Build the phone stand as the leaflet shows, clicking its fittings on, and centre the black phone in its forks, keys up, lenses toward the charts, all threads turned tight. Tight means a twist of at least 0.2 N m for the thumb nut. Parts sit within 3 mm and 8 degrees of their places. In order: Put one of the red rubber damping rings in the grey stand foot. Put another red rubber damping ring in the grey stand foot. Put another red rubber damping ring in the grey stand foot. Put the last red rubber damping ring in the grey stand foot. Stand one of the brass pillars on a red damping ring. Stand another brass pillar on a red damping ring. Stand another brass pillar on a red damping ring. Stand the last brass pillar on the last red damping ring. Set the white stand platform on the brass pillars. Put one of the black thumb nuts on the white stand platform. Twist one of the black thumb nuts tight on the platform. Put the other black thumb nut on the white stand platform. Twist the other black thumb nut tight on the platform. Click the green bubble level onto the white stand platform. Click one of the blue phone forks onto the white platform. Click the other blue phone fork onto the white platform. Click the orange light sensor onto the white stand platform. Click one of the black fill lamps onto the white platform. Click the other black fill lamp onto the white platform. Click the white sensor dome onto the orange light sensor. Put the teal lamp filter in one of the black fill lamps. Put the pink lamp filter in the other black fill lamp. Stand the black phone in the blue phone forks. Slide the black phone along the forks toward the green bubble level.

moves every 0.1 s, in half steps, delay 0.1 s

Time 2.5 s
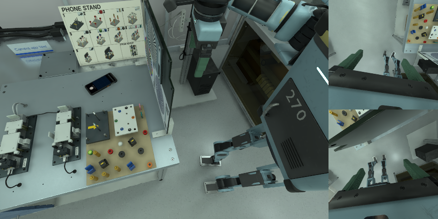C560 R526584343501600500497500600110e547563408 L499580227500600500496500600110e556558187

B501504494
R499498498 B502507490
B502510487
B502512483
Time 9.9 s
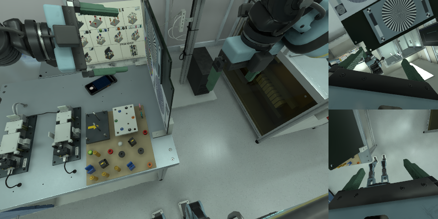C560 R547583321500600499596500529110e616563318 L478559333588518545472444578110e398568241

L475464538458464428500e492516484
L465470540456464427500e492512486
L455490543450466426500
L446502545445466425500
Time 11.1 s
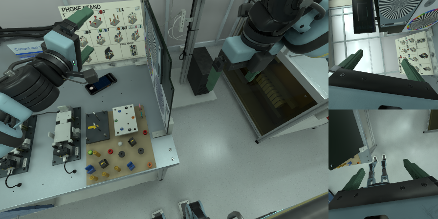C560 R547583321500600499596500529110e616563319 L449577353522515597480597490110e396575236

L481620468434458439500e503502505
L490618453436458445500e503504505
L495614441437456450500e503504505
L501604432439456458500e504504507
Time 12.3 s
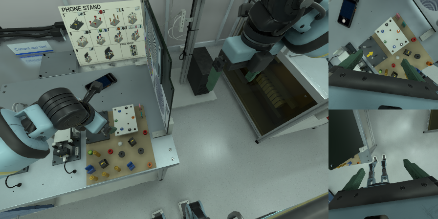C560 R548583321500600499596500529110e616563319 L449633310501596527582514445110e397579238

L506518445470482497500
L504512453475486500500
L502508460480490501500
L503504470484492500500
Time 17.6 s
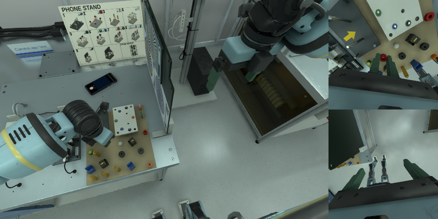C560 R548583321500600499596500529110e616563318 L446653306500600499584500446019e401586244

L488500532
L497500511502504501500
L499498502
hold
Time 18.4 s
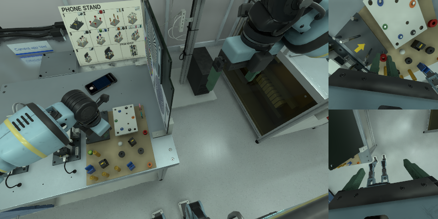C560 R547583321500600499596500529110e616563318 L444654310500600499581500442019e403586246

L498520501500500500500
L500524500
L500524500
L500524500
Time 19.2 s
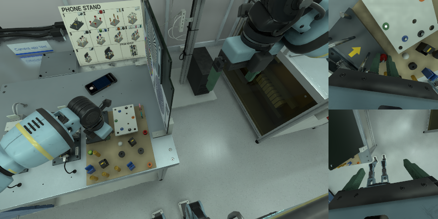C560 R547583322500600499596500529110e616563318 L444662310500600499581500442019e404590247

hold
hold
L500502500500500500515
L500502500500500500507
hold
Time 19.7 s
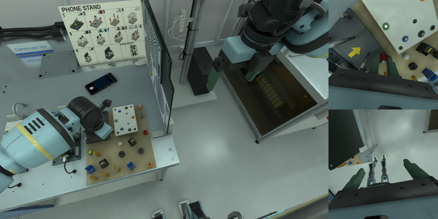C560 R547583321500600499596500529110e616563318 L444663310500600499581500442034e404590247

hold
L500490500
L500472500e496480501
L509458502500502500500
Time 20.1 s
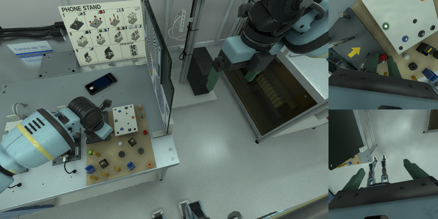C560 R547583322500600499596500529110e616563318 L444661310500600499581500442026e404588247

L528452505500506500500
L560462509500514500505
L595480514500524500500
L621496518498530501497
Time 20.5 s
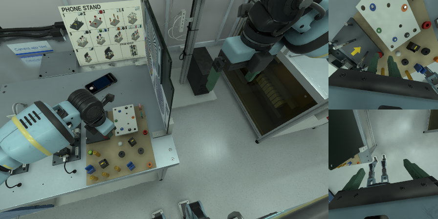C560 R547583321500600499596500529110e616563318 L453653311500600500577500436031e408586253

L627502520500532500500e571506572
L616506517500530500500e569504565
L595514514500524500500
L564532508500516500500
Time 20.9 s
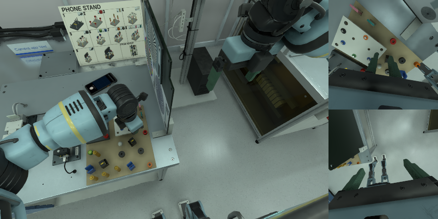C560 R548584322500600499596500529110e616563319 L479653315499600499560500420028e423588267

L528546505
L506546500
L500526500
L500508500
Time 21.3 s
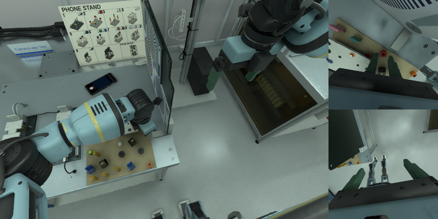C560 R547583321500600499596500529110e616563319 L484662316499600499557500418028e426593268

L500502500
hold
hold
L500508500
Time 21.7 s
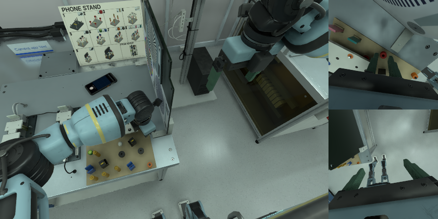C560 R547583321500600499596500529110e616563319 L484662316499600499557500418028e426593268

L501516502
L501520502
L500516500500500500485
L500510500
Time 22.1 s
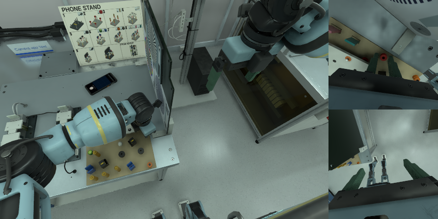C560 R548583322500600499596500529110e616563319 L484666316499600499557500418022e427595268

L500504500
hold
L500498500
L500484500500500500492
L498464501
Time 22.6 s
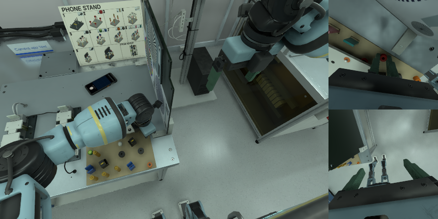C560 R547583322500600499596500529110e616563319 L485666316499600499557500418019e427594268

L487444505
L471438514e481460497
L437458529e472466489
L404482544e468480481
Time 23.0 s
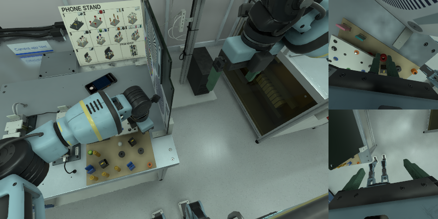C560 R548583321500600500596501529110e616563318 L480654318499600500557500418019e423587267

L387498550e470492479
L382498556e477492483
L382500554e487494489
L386500553e495494495
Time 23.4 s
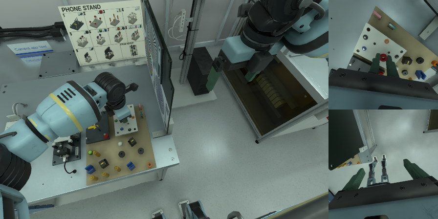C560 R547583321500600499596500529110e616563319 L456654329500600499557499418019e418586264

L404500544e502496501
L428500533e505498505
L461500518e505498503
L487500507
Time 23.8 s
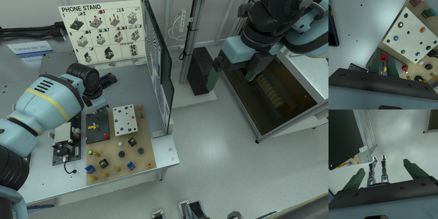C560 R547583322500600499596500529110e616563319 L437654338500600499557499418019e419585265

hold
hold
hold
hold
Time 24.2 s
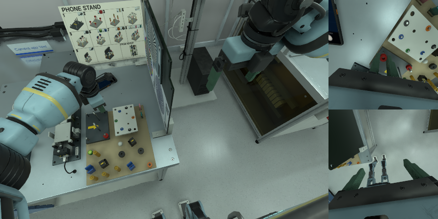C560 R547583321500600499596500529110e616563319 L437654338499600499557500418019e419585265

L500502500501500498500
L500506500
L499514498
L500520500
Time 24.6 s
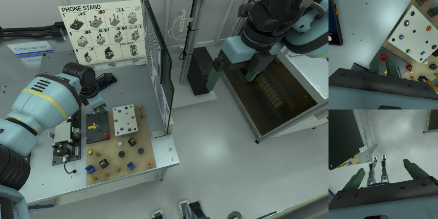C560 R547583321500600499596500529110e616563319 L437655338500600500557500418019e419586264

L500524500
L500526500
L500534500
L499522502
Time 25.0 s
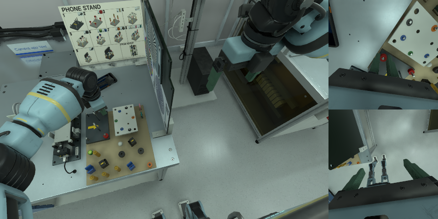C560 R547584322500600499596500529110e616563319 L437660338500600500557499418019e420589265

L500514500
L500510500
hold
hold
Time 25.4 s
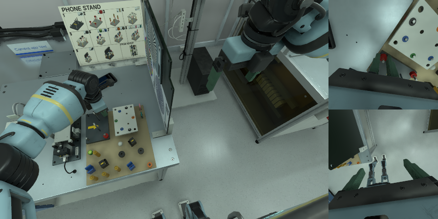C560 R548583321500600499596500529110e616563319 L437662338500600499557499418019e420590265

hold
L498502501500500500515
L498502501500500500507
hold
hold
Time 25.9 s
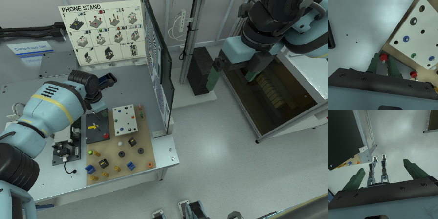C560 R547583322500600499596500529110e616563319 L436663338500600499557499418026e421590265

L500490500
L500472500
L504460499500496500540
L508460498500490500540
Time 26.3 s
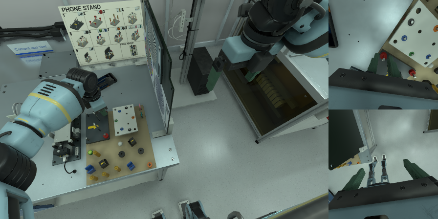C560 R547583321500600499596500529110e616563319 L437658338500600500558500418034e419588264

L523472492500470500540
L542486485500442500540e496490499
L557498479498420501540
L563500479498410501531
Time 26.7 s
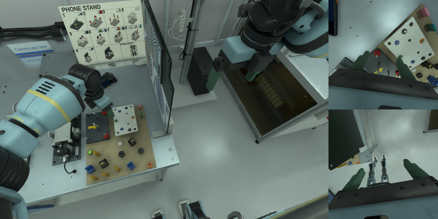C560 R547583321500600500596500529110e616563318 L445654335500600500584500446092e418586264

L566502476499408498500
L566500476500406500500
L557502479500418500500e508504506
L542504487500440500500
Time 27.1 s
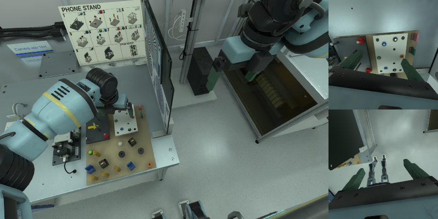C560 R547583321500600499596500529110e616563318 L458654330499600500600501509108e420588265

L523508492499464498500
L510514497
L502514499
L500506500500500500500
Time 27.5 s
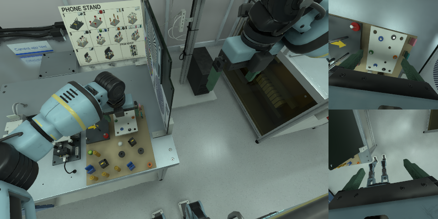C560 R547583321500600499596500529110e616563319 L461656329500600500597500525108e421590265

hold
hold
L500504500
L500510500
L502522499
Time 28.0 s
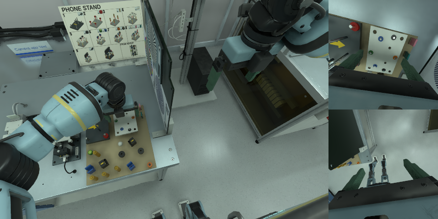C560 R547583321500600500596500529110e616563318 L461657329500600500597500525108e421590265

L502528499
L500524500
L500514500
L500506500
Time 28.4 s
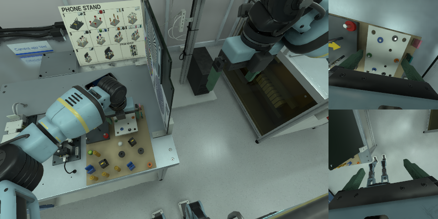C560 R547583322500600499596500529110e616563319 L461662329500600500597500525108e422593265

hold
hold
L500500500500500500478
hold
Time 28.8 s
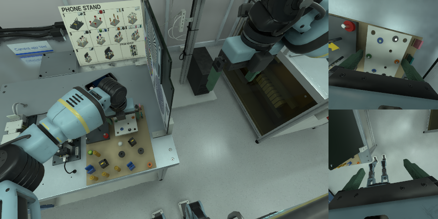C560 R547583321500600499596500529110e616563318 L461662329500600500597500525107e422593265

hold
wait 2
L500498500
L495496503500506500500
L486496510500516500500
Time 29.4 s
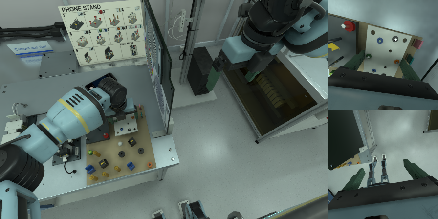C560 R547583322500600499596500529110e616563319 L461662329500600500597500524096e422593265

L479498514500524500500
L477498514500526500500
L482500511501522502500
L491502506
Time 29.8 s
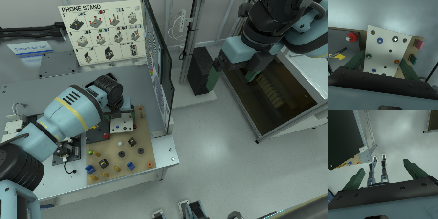C560 R547583322500600499596500529110e616563318 L457662332500600500600500508096e422592265

L499504502500504500500
hold
hold
hold
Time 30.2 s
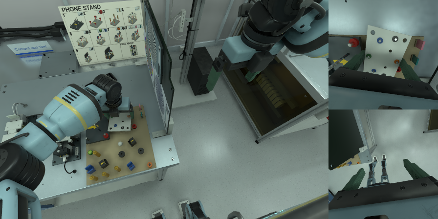C560 R547583321500600499596500529110e616563318 L456662333500600500600500504096e422592265

L499500498500500500514
L499500498500500500510
hold
hold
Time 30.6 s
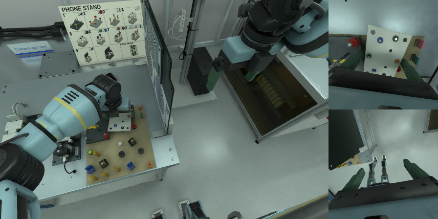C560 R547583321500600499596500529110e616563318 L456662332500600500600500504106e422592265

L500490500
L500474500
L504464499500490500460e494476502
L509468496500474500460
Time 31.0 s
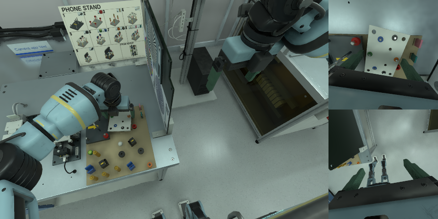C560 R547583321500600499596500529110e616563318 L457658332500600500600500507091e421590265

L518476491500450500460
L529492484498426501460
L534498481500412500466
L534500481500408500500e502508501
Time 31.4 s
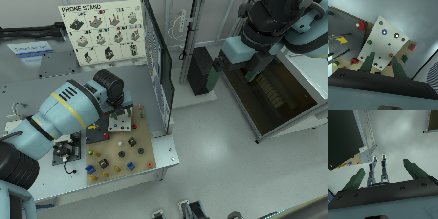C560 R547584322500600499596500529110e616563318 L462655329499600500585501553034e421590265

L534500481500406500500e504506501
L537500482500406500500e507510502
L535500483500408500500e507512502
L532502481499410498500e506514500
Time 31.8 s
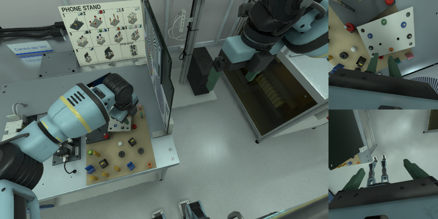C560 R548584321500600499596500529110e616563319 L470655325499600500531501595028e422592266

L527500485499426498500
L518502491500452500500
L509518496500476500500
L502538499
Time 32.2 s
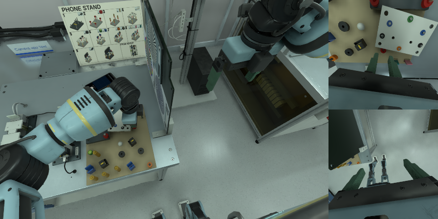C560 R548583321500600499596500529110e616563318 L474656323499600500492500600028e424594266

L500542500
L500526500
L500510500
hold
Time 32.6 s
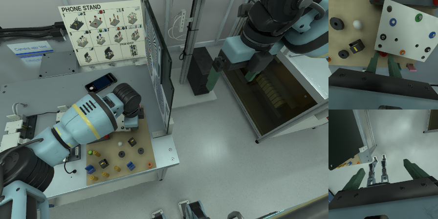C560 R547583321500600499596500529110e616563318 L474662323500600500492500600028e424597265

hold
hold
L500508500
L500516500
L500520500
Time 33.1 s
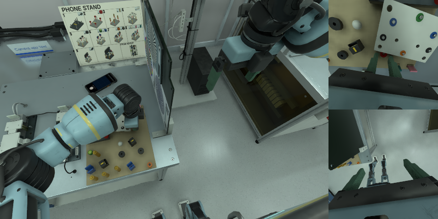C560 R547583321500600499596500529110e616563318 L474664323500600500492500600028e425598265

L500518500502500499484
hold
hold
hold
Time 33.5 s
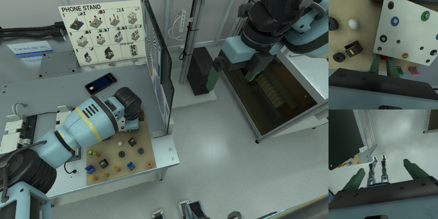C560 R547583321500600499596500529110e616563318 L474666323500600501492499600019e425600264

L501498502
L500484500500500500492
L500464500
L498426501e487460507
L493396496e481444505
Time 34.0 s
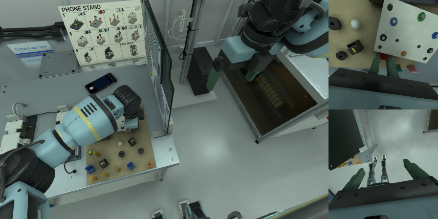C560 R547583322500600499596500529110e616563318 L474661323500600501492499600019e423595265

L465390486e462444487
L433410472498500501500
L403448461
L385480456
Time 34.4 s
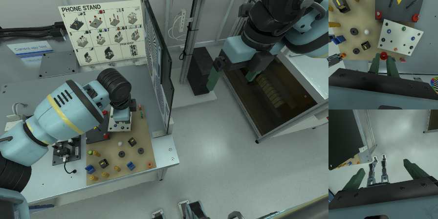C560 R548584322500600499596501529110e616563318 L464640319500600501492499600019e412586258

L378498453
L380502453498500501500e439488419
L392512458e452488426
L408526466
